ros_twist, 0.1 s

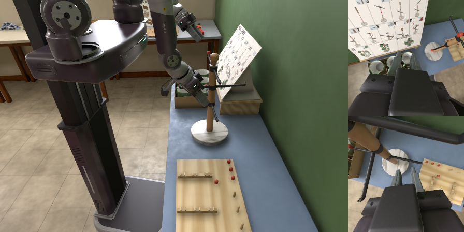R 377 15 243, 46 27 -84, 60 -80 7, 26. L 308 432 352, 68 -18 -71, -25 -97 1, 26. Base. Camera 446 -699 686, -20 79 -58, 97 22 -4

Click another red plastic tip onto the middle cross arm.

right_twist: {linear: {x: 0.097, y: -0.160, z: -0.210}, angular: {x: -0.05, y: 0.22, z: 0.13}}
right_gripper: {position: 0.026}
left_twist: {linear: {x: 0.004, y: 0.003, z: -0.003}, angular: {x: 0.00, y: 0.00, z: 0.00}}
left_gripper: {position: 0.026}
cmd_vel: {linear: {x: 0.000, y: 0.000}, angular: {z: 0.00}}
